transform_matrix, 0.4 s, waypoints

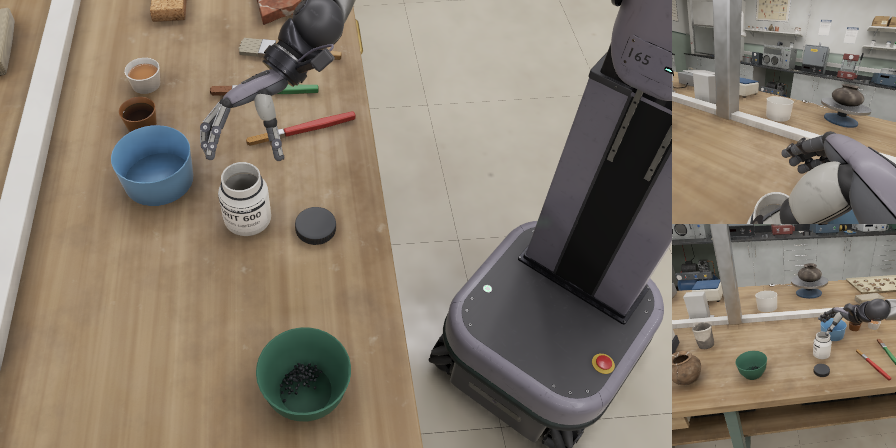R 539 -367 151, 54 41 -73, 70 -70 13, 79, tips 13 -6 104, 18 85 105, 3 86 105, -11 86 102. Camera 959 157 865, -46 -39 -80, -65 76 -1
matrix: 0.456 0.704 0.544 0.539 0.584 -0.698 0.414 -0.367 0.672 0.129 -0.729 0.151; gripper: 0.079; thumb: 0.013 -0.006 0.104; index: 0.018 0.085 0.105; middle: 0.003 0.086 0.105; ring: -0.011 0.086 0.102

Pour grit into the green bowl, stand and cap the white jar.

matrix: -0.237 0.922 0.305 0.553 0.923 0.116 0.366 -0.255 0.302 0.368 -0.879 0.128; thumb: 0.013 -0.007 0.105; ring: -0.011 0.085 0.102
